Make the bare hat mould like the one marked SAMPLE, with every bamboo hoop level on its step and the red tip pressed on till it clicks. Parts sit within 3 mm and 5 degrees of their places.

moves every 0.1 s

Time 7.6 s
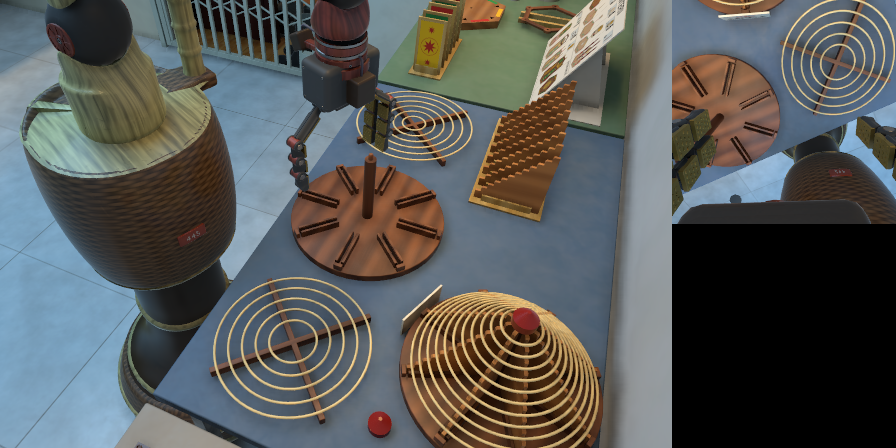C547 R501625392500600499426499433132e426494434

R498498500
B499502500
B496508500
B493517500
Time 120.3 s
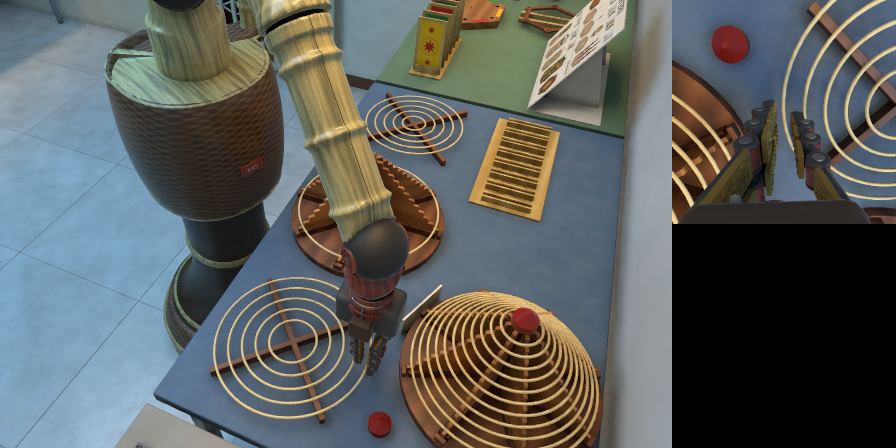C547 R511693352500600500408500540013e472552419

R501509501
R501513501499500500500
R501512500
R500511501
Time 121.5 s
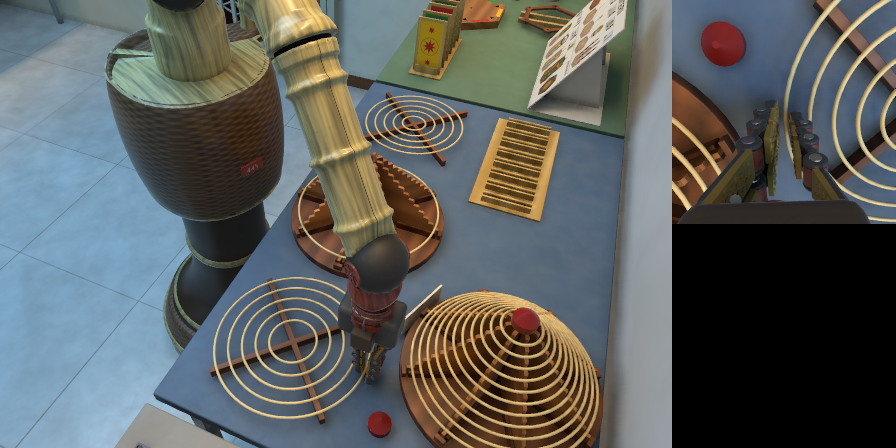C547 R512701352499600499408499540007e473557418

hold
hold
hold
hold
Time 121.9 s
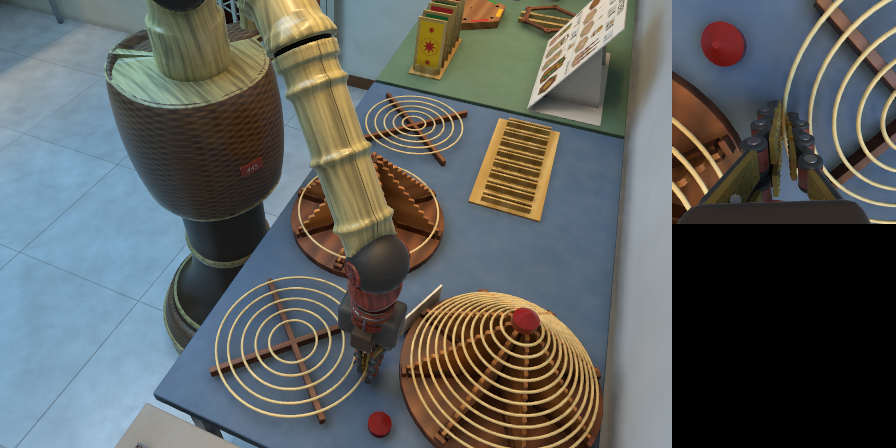C547 R512701352499600499408499540004e473557418

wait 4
R499497501
hold
hold
hold
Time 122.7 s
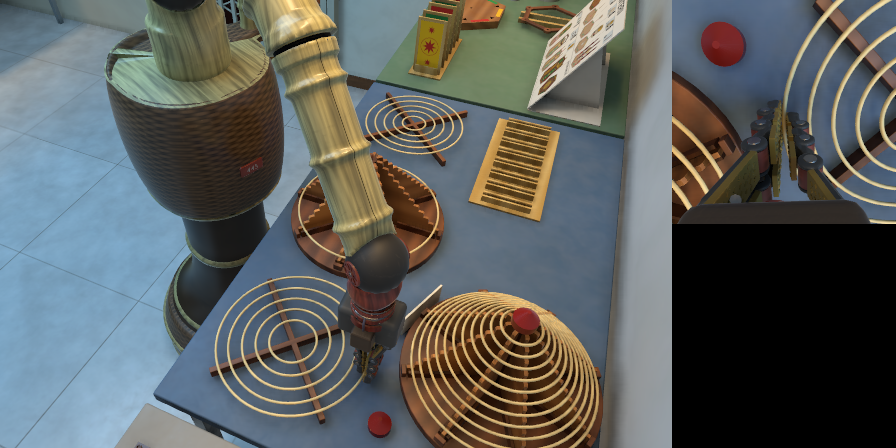C547 R512700352499600499408499540004e473557418

hold
R499488501
R499476501
R500462501
R500456501
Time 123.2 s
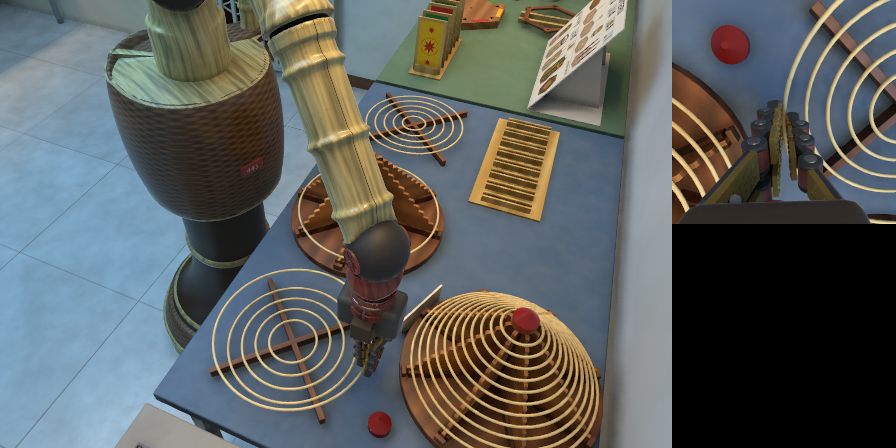C547 R511693352499600499408500540004e472551420

R500448501
R500444501
R500440501
R500441502
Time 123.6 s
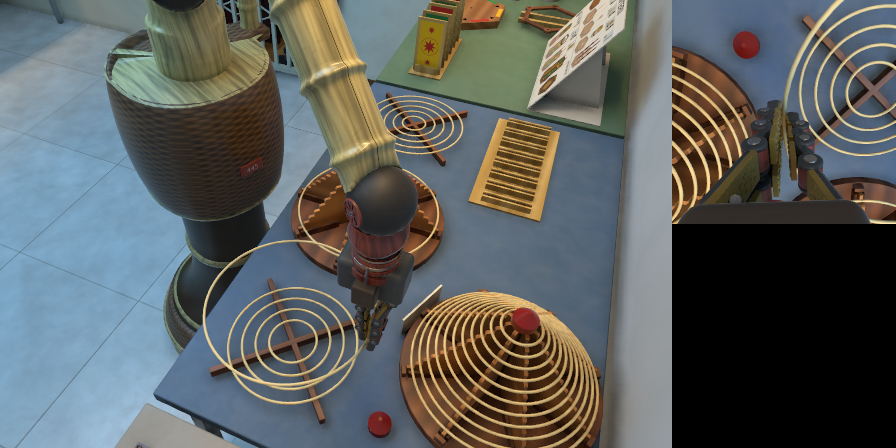C547 R512671352499600498408500540004e468538426

R502442507501499500500
R506446516501497500500
R512457530501495500500
R517470542501493501500
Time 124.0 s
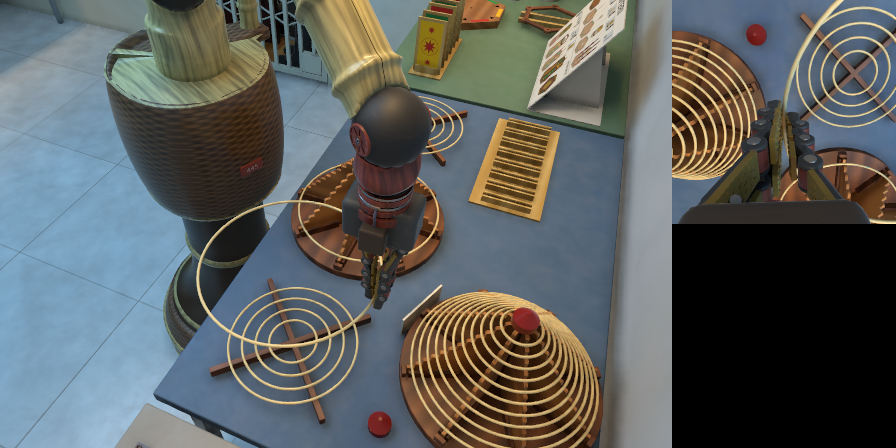C547 R514650358500600499407500536004e465525435

R520484550501492501500
R522493553501492500500
R523498554501492500500
R522498553501491500500
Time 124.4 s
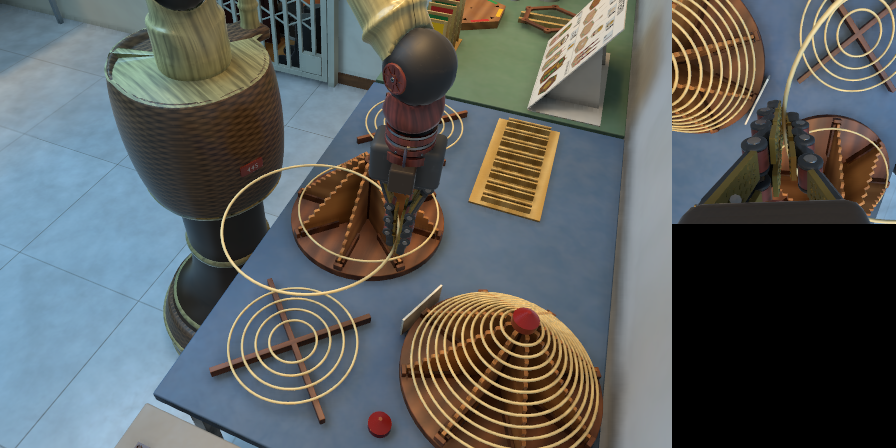C547 R523646379499600498403500526004e468517448

R521499553501491500500
R521499553501491500500
R521498553501492500500
R521498553501492500500
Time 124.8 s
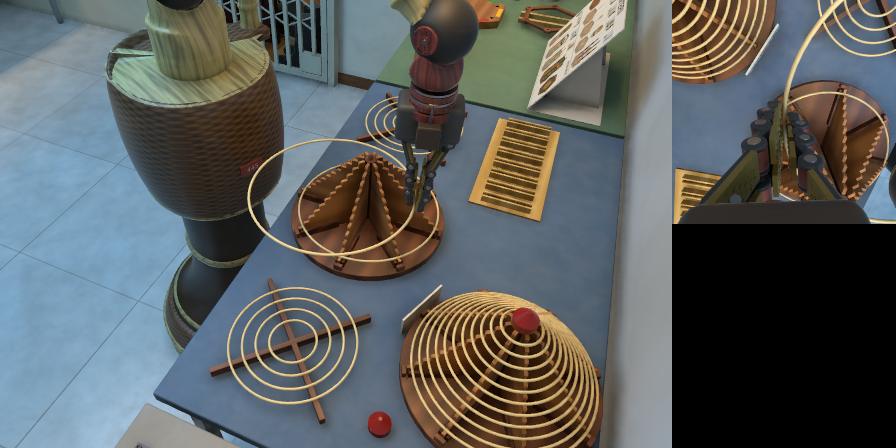C547 R532646401499600499401499513004e470513459

R520498550502492499500
R518500545502492499500
R512506532501494500500
R507513521501497500500
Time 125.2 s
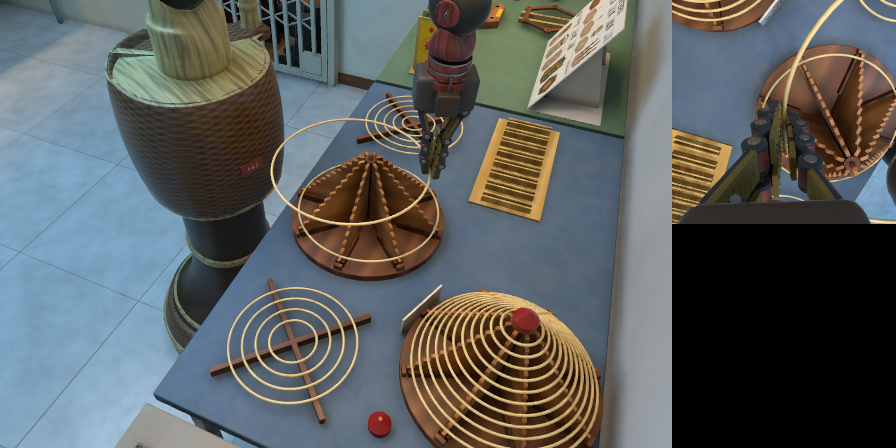C547 R540647419499600499400499502004e473512467

R506524516
R507533517
R508537521
R509537524
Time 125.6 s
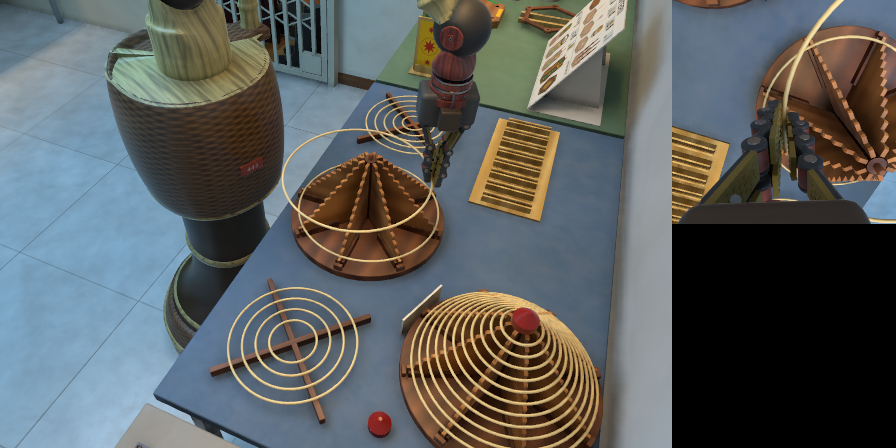C547 R544660427498600500400498502004e480517467

R509537525
R509536525
R509536524
R509535523
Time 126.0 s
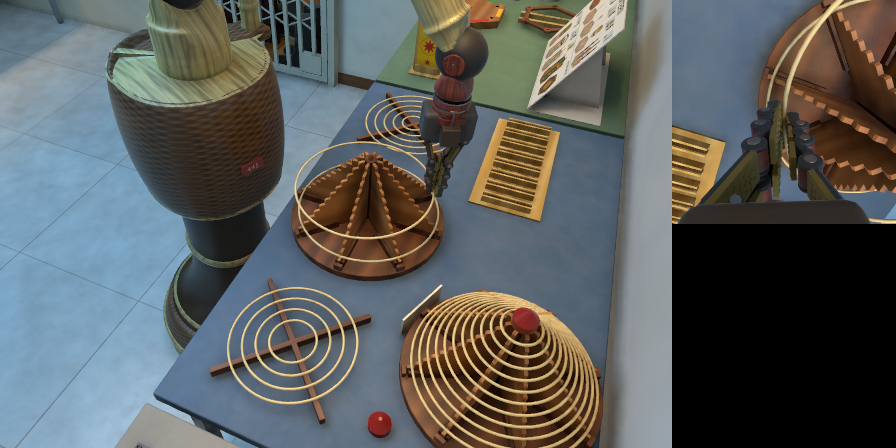C547 R548676437498600500400498502004e489525468

R508529520
R505521515
R502510508
hold
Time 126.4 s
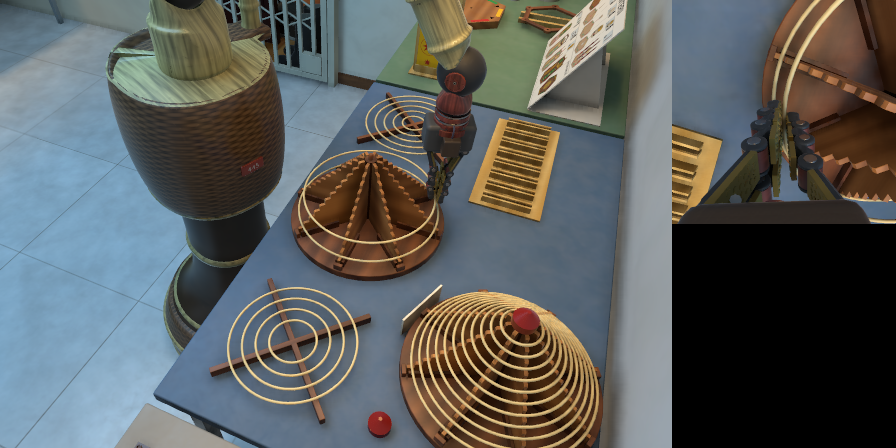C547 R551686443499600500400499502004e495531469

hold
hold
hold
hold
hold
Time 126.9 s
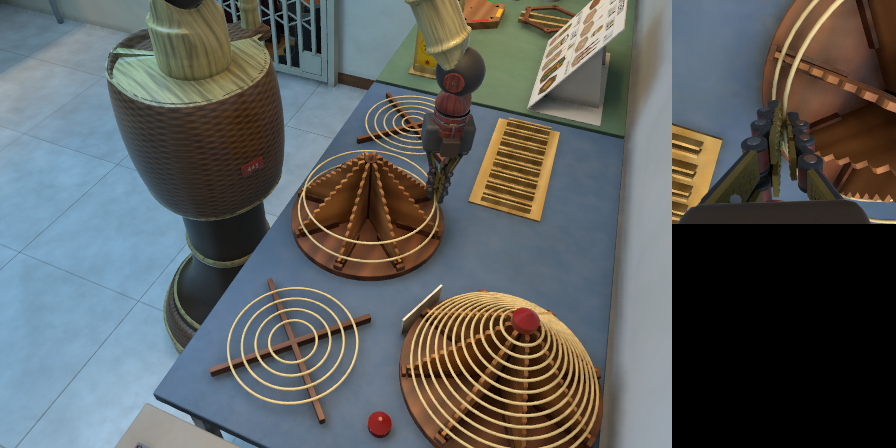C547 R551686444499600500400499502004e495531469

R499498499
hold
hold
hold
R498503501499499500500
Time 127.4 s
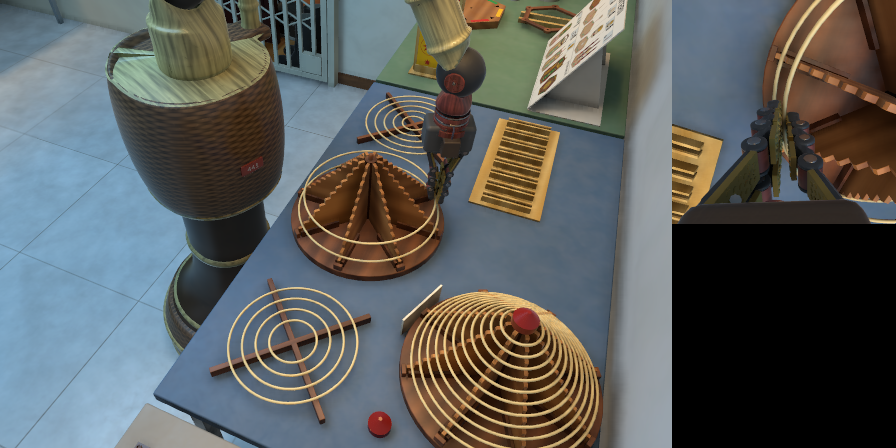C547 R551686443499600500400499502004e495531469

R497508501499498500500
R497510501499498501500
R498508500
R498507500
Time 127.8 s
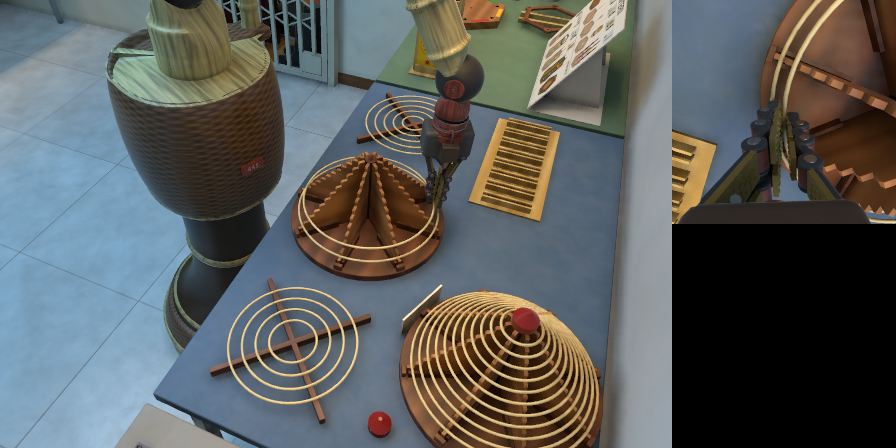C547 R551690443498600499400498499004e497534469

R498507500
R498504500500500499500
hold
hold
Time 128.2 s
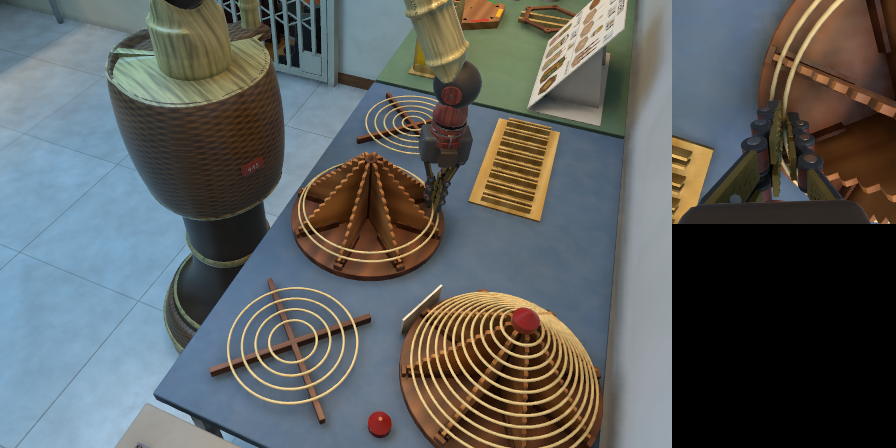C547 R550692443499600499400499499004e497535469

hold
hold
R499498500500500500510
R499498500500500500507
hold
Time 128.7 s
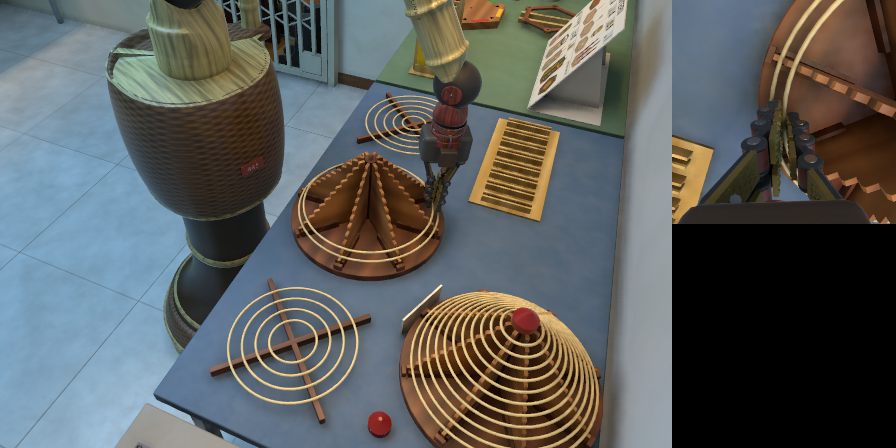C547 R550692443499600499400499499006e497535469

hold
hold
hold
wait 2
R499487500
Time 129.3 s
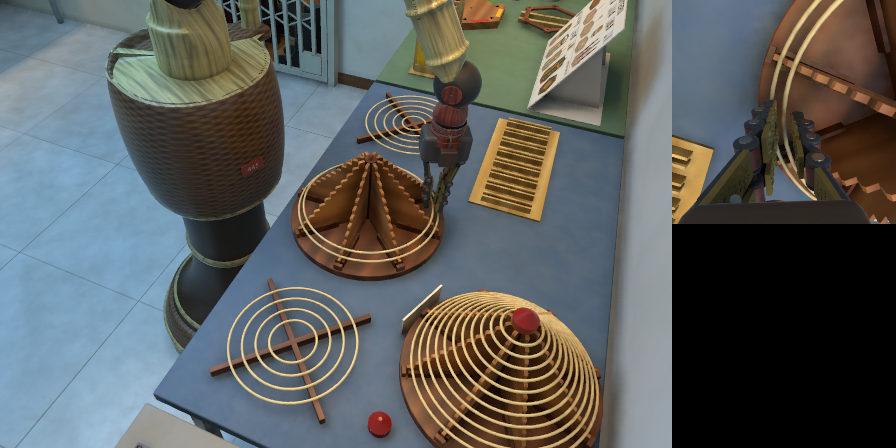C547 R550692443499600499400499499013e497535469

R499475502
R503467508500501500500
R505469518500503500500
R512480531500505500500
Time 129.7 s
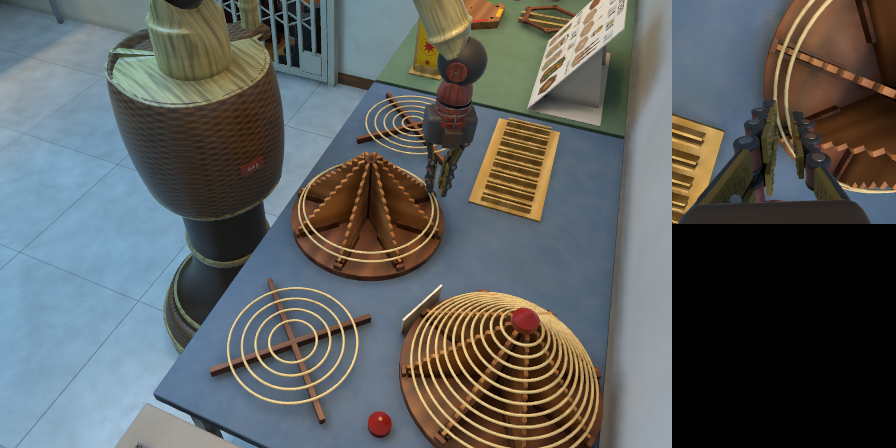C547 R552681447499600499400499501013e493528473

R516492542500507500500
R520498550500508500500
R522498553501509499500
R521498554501509499500
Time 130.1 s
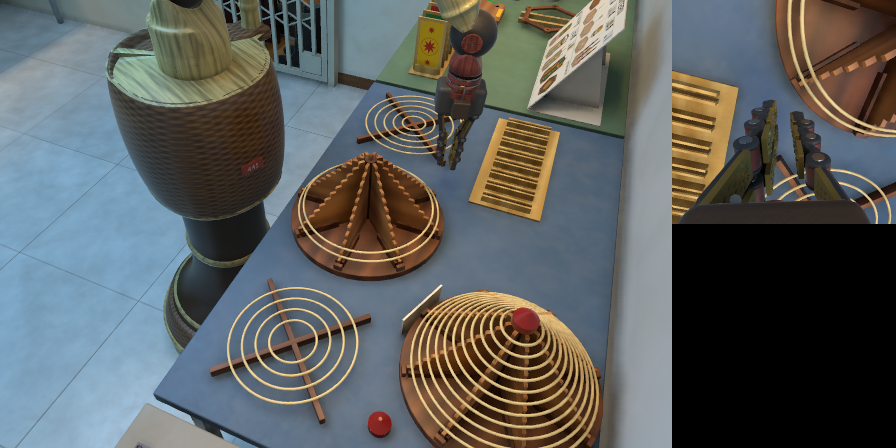C547 R560680466499600498401499512013e497528484

R521498554501510499500
R521498554501510499500
R521499554501509499500
R521503554501509499500
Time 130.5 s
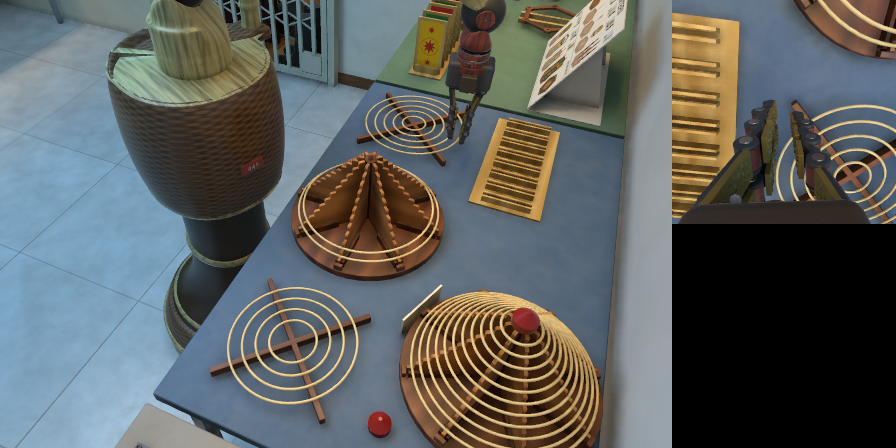C547 R569680489500600499403500526013e501530496

R521507553501509499500
R519518549501508499500
R517526542501507499500
R511527530501505500500
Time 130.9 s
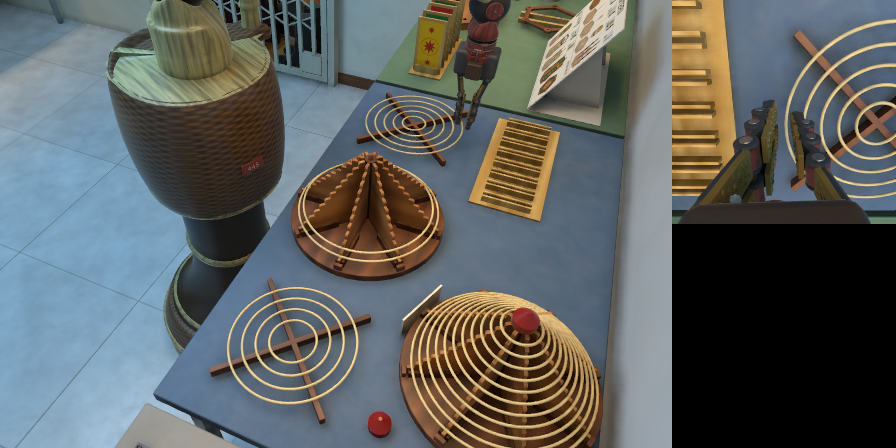C547 R578687509500600499407500537013e508538507

R507521518501504499500
R502511508
hold
hold
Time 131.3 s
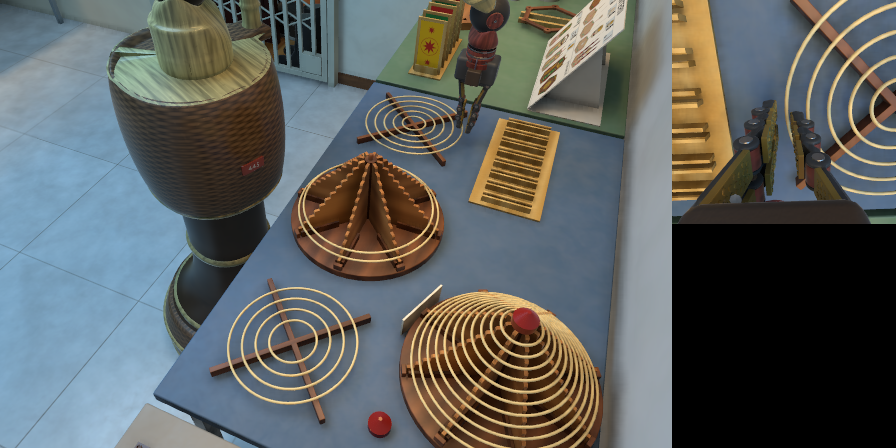C547 R580693514500600499408500540013e511543510

hold
R498504500
R498510500499500500500
R498512499
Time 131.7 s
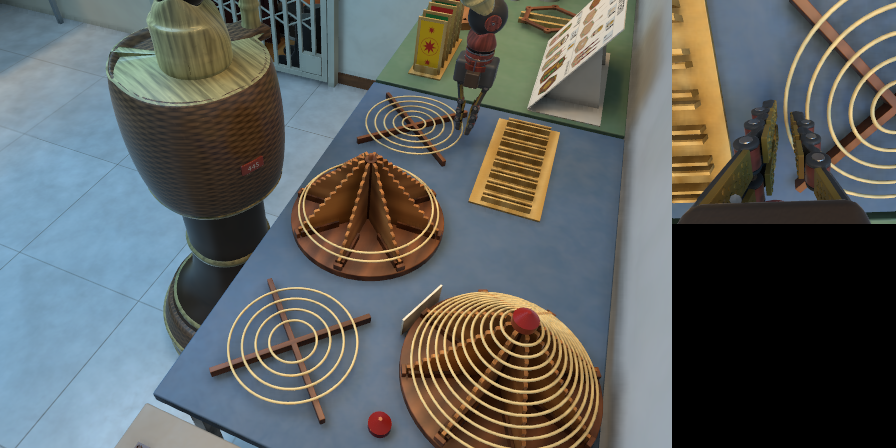C547 R580696514500600499408501540013e512545510

R499510500500499500500
R498509500
R498508500500500500500
R499504500
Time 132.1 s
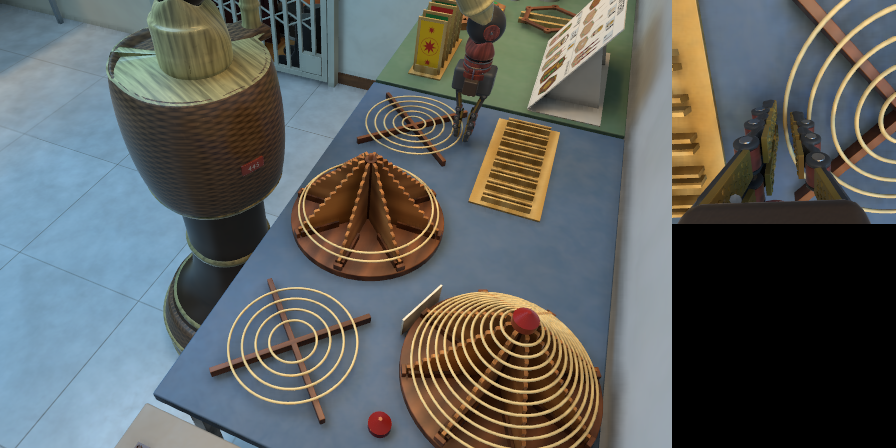C547 R580700514500600499408500540013e514548510

R499500500
hold
R499498500500500500487
R499498500
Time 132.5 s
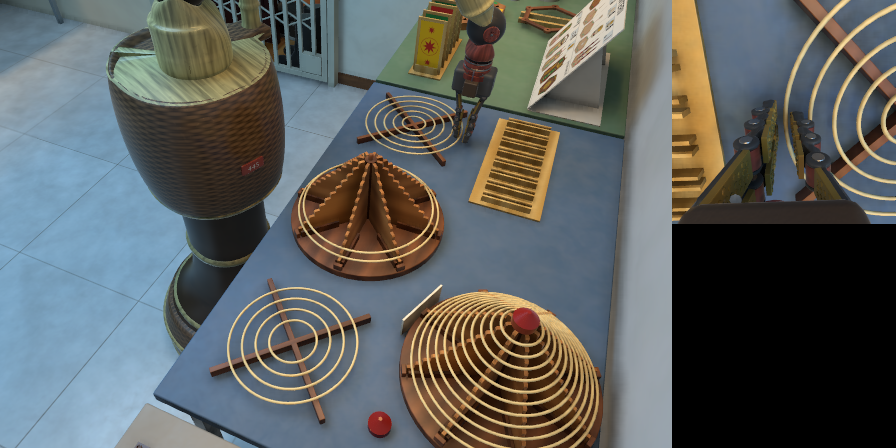C547 R580701514500600499408500540013e514548510

hold
hold
hold
hold
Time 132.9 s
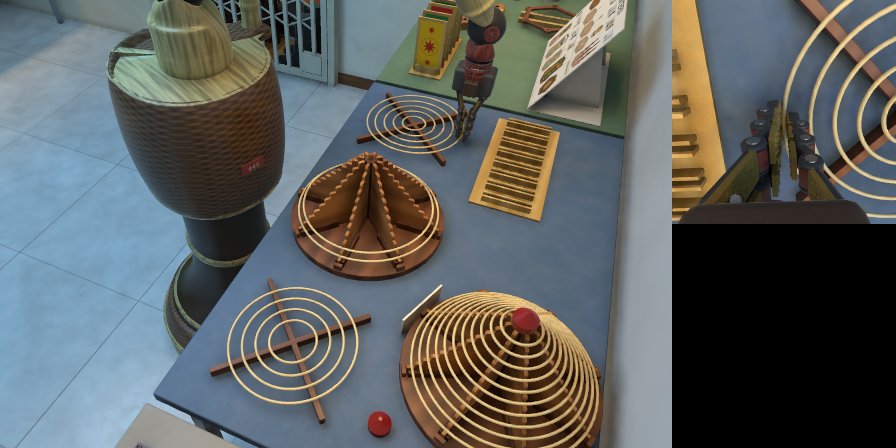C547 R580701514500600499408500540004e514549510

hold
hold
hold
hold
R498487499
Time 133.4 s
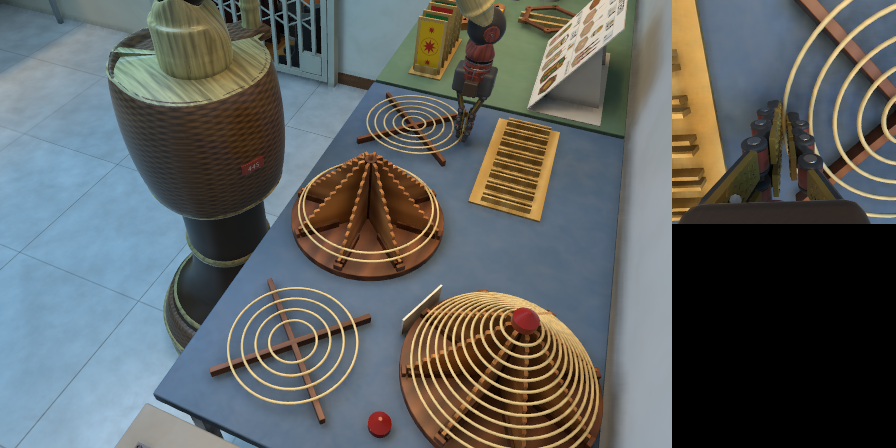C547 R580701514500600499408500540004e514549510

R497476497500499500500
R496464492500498499500
R491459487500497500500
R489452480500496500500
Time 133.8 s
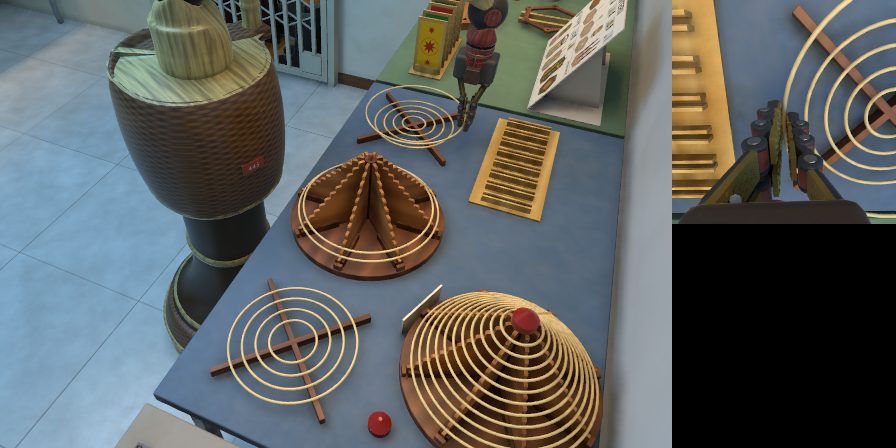C547 R578689511501600499407501537003e509539508

R487450475500495501500
R487448473500494501500
R486449473500494501500
R485450472500493501500
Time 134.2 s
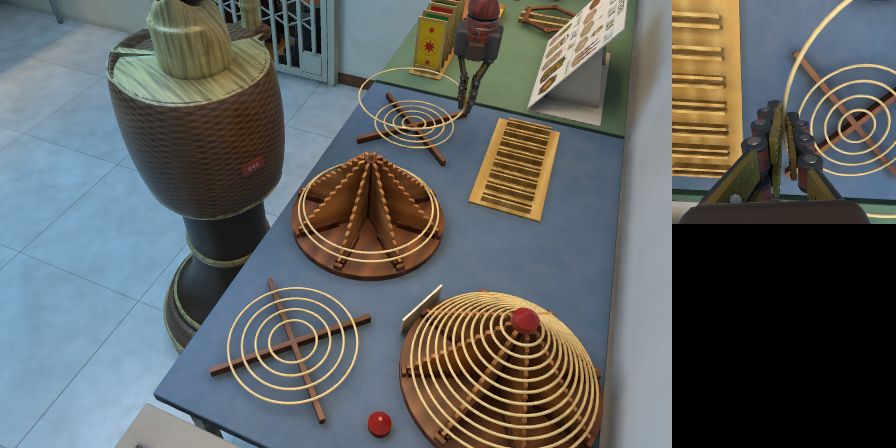C547 R573668500501600499405501530003e497524502

R484452469500493501500
R481459462499492501500
R478469456499490502500
R476482451500489501500
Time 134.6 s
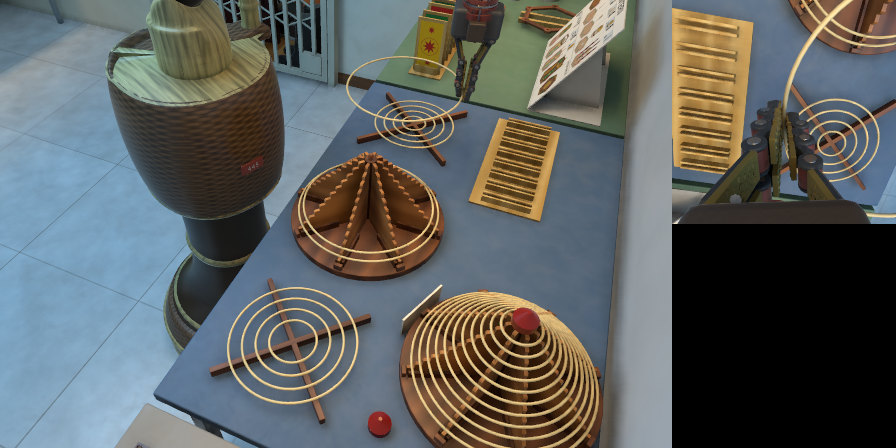C547 R566652485501600499402501518003e486514495

R476491449500489501500
R477497454499490501500
R481499463499492501500
R486506474499495500500
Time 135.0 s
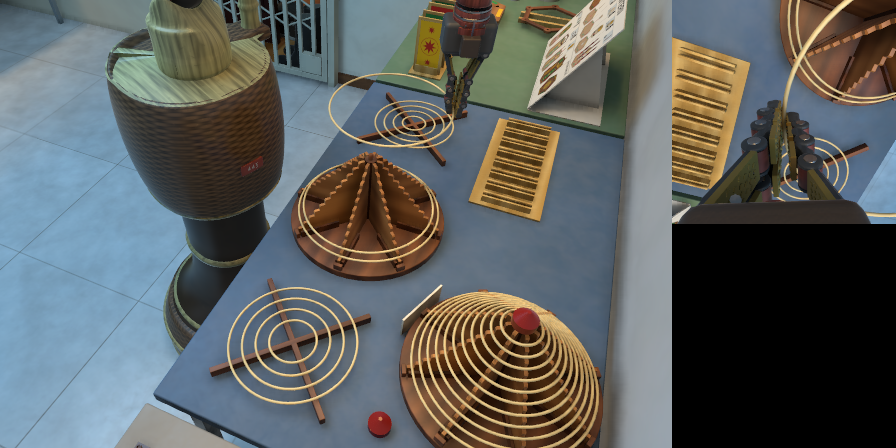C547 R558650467500600500400500504003e481511487

R489514481499497500500
R490525481
R490533477
R488538475
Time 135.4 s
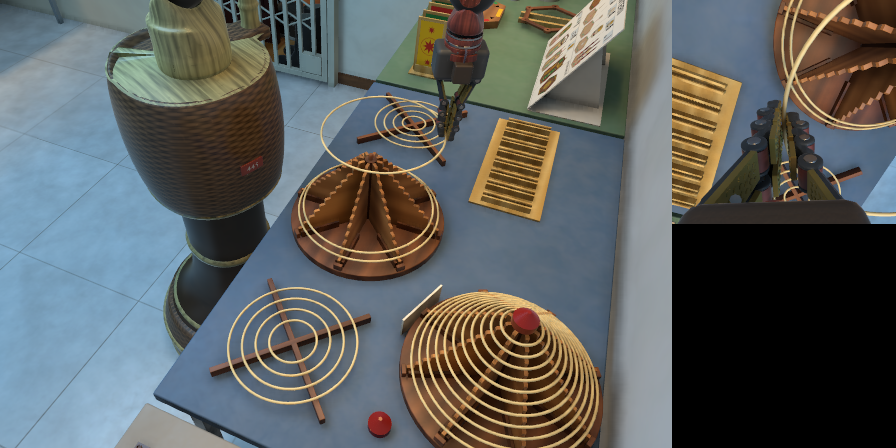C547 R554660458499600499400499501003e484516482

R488537474
R487537475
R488536476
R490530480
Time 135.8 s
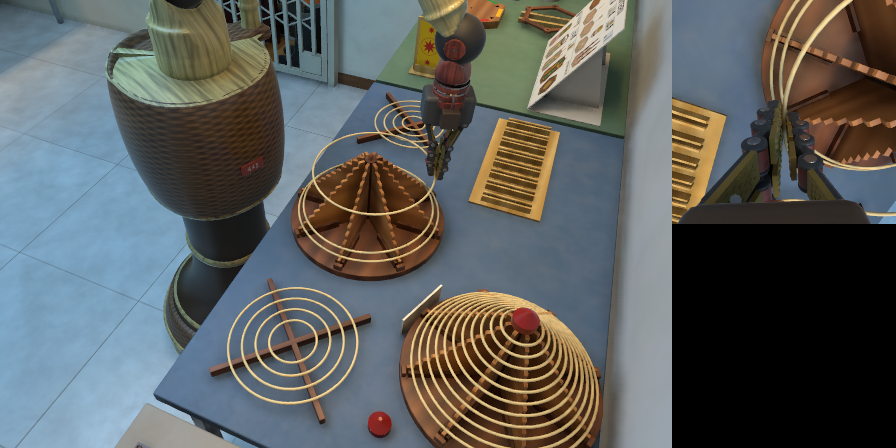C547 R549676447499600500400499501003e489524474

R492522485
R495511492
hold
hold
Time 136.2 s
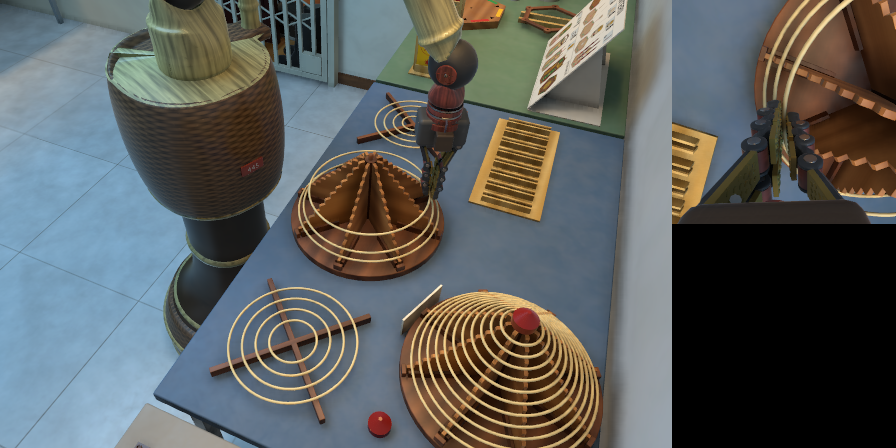C547 R548683443500600499400500501003e491528471

hold
R498503500500499501500
R498508500501498502500
R498510500
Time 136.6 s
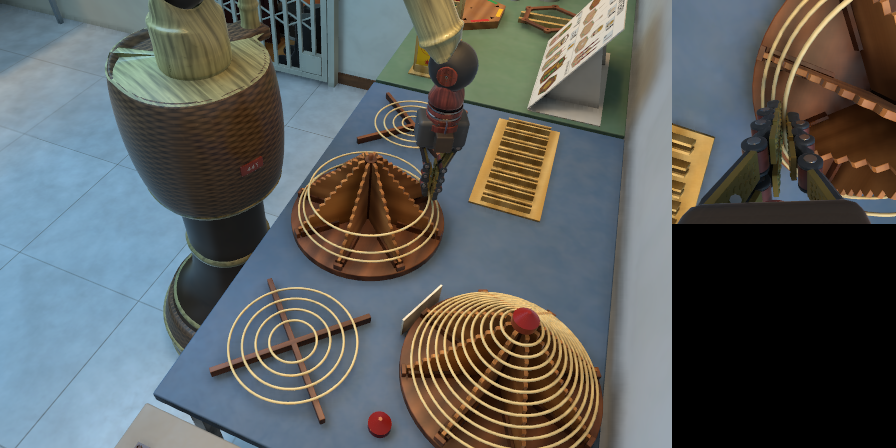C547 R547684444498600499400498500003e493530470

R499508500500499500500
R499507500
R498507500
R498504500
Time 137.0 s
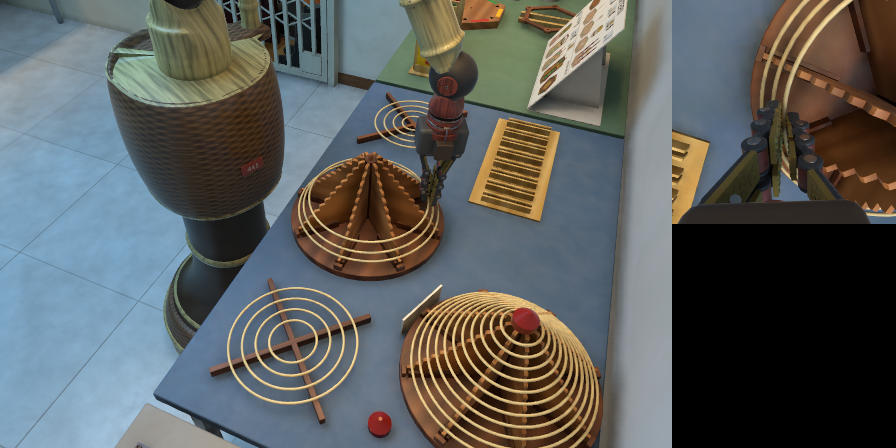C547 R547688443498600499400498499003e494532469

hold
R499498500
hold
R499498500500500500510
R499498500500500500507
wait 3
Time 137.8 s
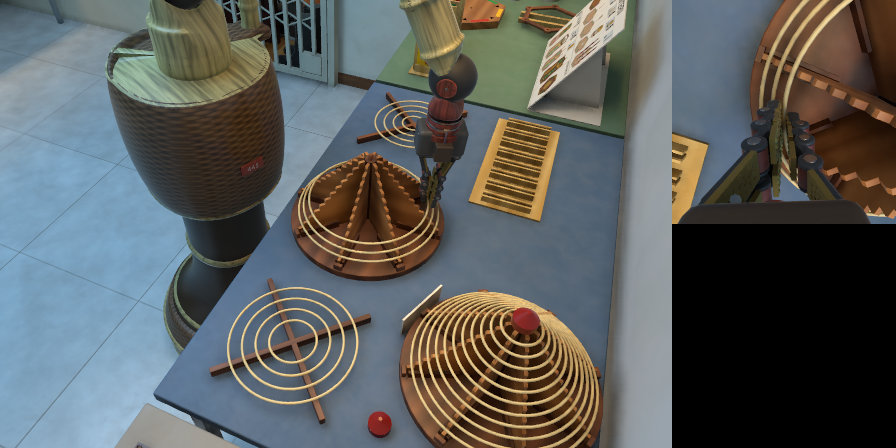C547 R547689443498600499400498499003e495533469

hold
hold
hold
hold
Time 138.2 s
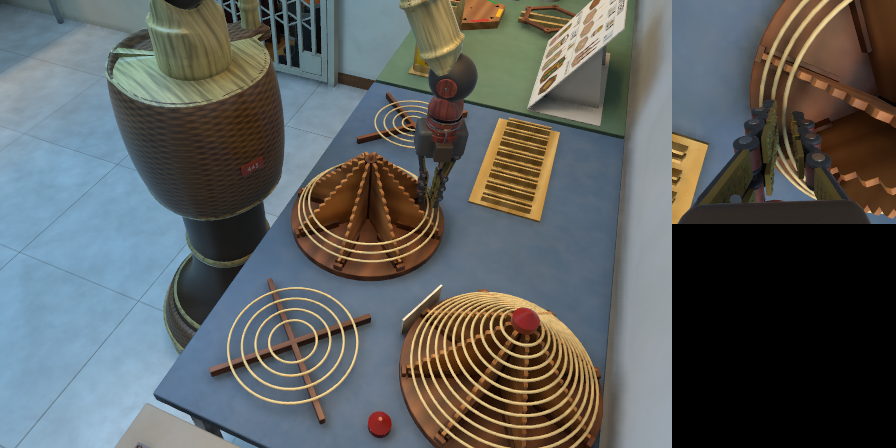C547 R547689443498600499400498499013e495532469

hold
R498488500
R498476499
R497462495
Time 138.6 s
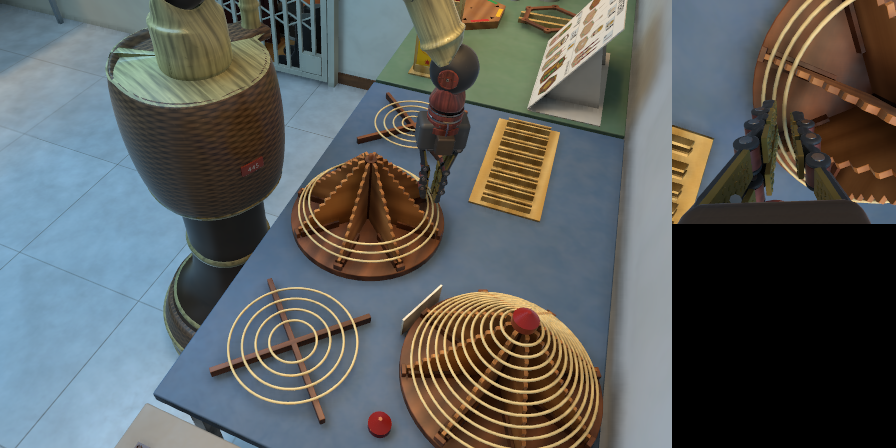C547 R547683443498600499400498499013e492530470

R493457490500501500500
R490463480500502500500
R485476471500503501500
R480490461500504501500
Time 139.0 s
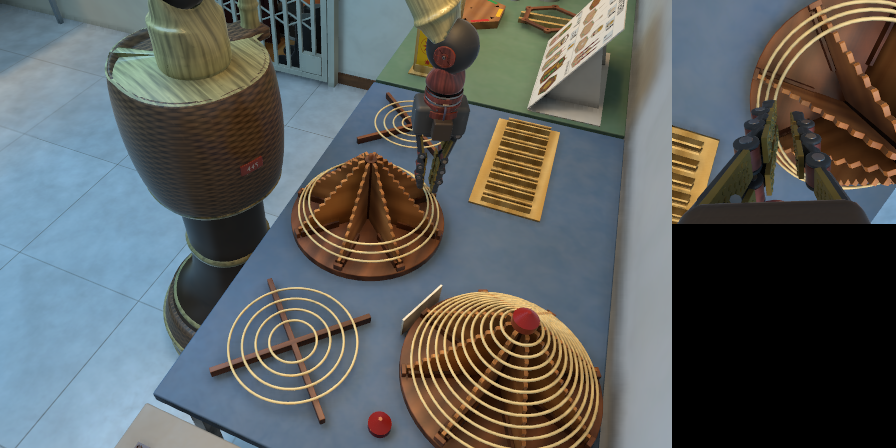C547 R543670434498600499400498502013e484521469

R478496453500504500500
R475499450500505500500
R474498450500505500500
R474498450499505500500
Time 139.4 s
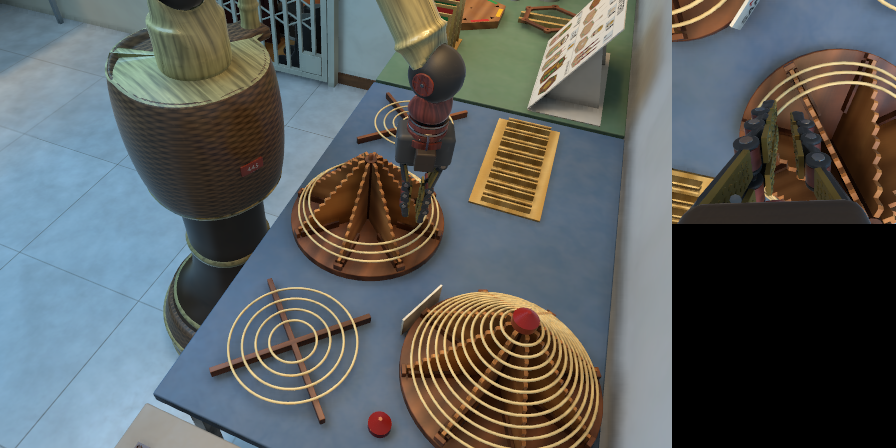C547 R533670413499600500400499509013e479522459

R475498450499505500500
R475498450499505500500
R476499450499505500500
R476498450499505500500
